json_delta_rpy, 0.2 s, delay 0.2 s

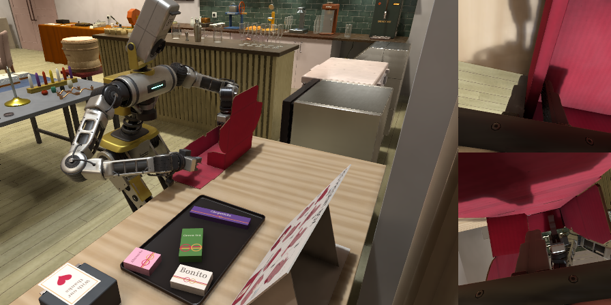R 382 -109 833, 5 94 -34, -100 6 0, 0. L 353 185 813, 2 0 -100, -1 -100 0, 21. Base. Camera 1047 -1068 1445, -43 79 -45, 88 48 0

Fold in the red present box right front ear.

{"right": {"position": {"x": -42.5, "y": -9.6, "z": -2.8}, "rotation": {"roll": 0.0, "pitch": -0.2, "yaw": 0.3}}, "left": {"grip": 0.00}}
